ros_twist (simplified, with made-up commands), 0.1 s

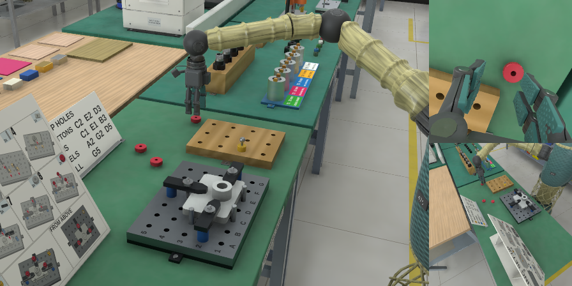R 766 -606 75, -1 0 -100, -32 -95 0, 54. Base. Camera 780 1008 815, -5 -88 -48, -100 4 3

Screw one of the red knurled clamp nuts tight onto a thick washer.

twist: {linear: {x: 0.004, y: -0.069, z: -0.053}, angular: {x: 0.00, y: 0.00, z: 0.00}}
gripper: {position: 0.054}
cmd_vel: {linear: {x: 0.000, y: 0.000}, angular: {z: 0.00}}
